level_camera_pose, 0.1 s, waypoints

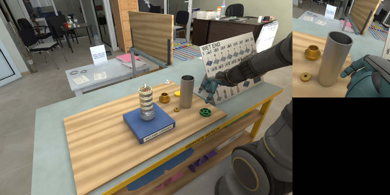R 213 370 542, -43 90 -3, -7 0 100, 43, tips 13 1 104, 12 77 105, 5 36 62. Base. Camera 1273, -4 56 83, 100 7 0
R553592385457590497493500600043t500500500i500500500m500500500 B500500500

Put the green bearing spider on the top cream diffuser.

R565602387458591498495500600044
